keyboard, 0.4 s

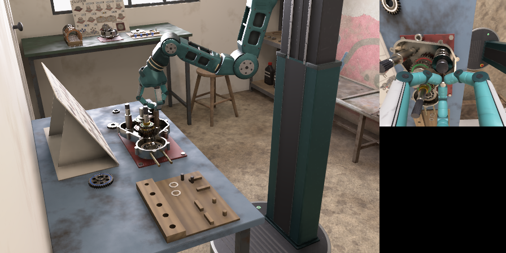R -139 537 1284, 2 100 -1, 99 -2 -14, 7, tips 0 -11 135, 10 6 136, -11 6 135. Base. Camera 1451, -1 43 90, 100 3 0

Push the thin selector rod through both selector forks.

> f5 thumb 0 -6 3 index 8 4 5 middle -8 4 5
